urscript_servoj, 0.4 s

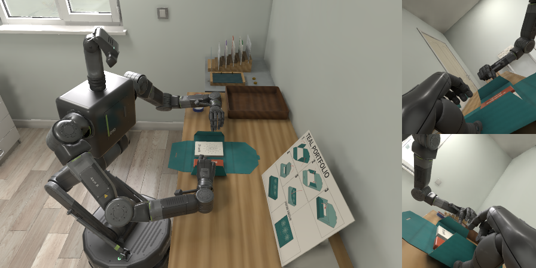R joints 54 15 -52 65 135 -75 -89, 450 70 59, -28 76 -59, -21 55 81, 42, tips 15 7 124, 15 84 125, 6 44 75, -10 40 66, -21 39 60. L joints 4 45 17 92 129 -80 -78, 407 322 75, 28 -72 -64, -23 60 -77, 46, tips 15 -16 124, 21 -77 125, 4 -77 125, -13 -78 121, -27 -80 110. Torso joints 229. Base. Camera 771 -752 907, -30 74 -61, 93 38 1
servoj([0.9399, 0.2679, -0.9095, 1.1376, 2.3511, -1.3103, -1.5601]) # right
rq_move(144) # right
set_thumb([0.015, 0.007, 0.124]) # right
set_index([0.015, 0.084, 0.125]) # right
set_middle([0.006, 0.044, 0.075]) # right
set_ring([-0.010, 0.040, 0.066]) # right
set_little([-0.021, 0.039, 0.060]) # right
servoj([0.0680, 0.7851, 0.2932, 1.6045, 2.2573, -1.4006, -1.3603]) # left
rq_move(133) # left
set_thumb([0.015, -0.016, 0.124]) # left
set_index([0.021, -0.077, 0.125]) # left
set_middle([0.004, -0.077, 0.125]) # left
set_ring([-0.013, -0.078, 0.121]) # left
set_little([-0.027, -0.080, 0.110]) # left
set_torso([0.229])
set_base([0.000, 0.000, 0.0000])

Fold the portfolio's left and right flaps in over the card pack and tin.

servoj([0.9399, 0.2667, -0.9073, 1.1565, 2.3486, -1.2981, -1.5464]) # right
rq_move(158) # right
set_thumb([0.015, 0.012, 0.124]) # right
set_index([0.015, 0.085, 0.125]) # right
servoj([0.0678, 0.7838, 0.2927, 1.6048, 2.2575, -1.3997, -1.3606]) # left
rq_move(134) # left
set_thumb([0.016, -0.017, 0.124]) # left
set_ring([-0.013, -0.077, 0.121]) # left
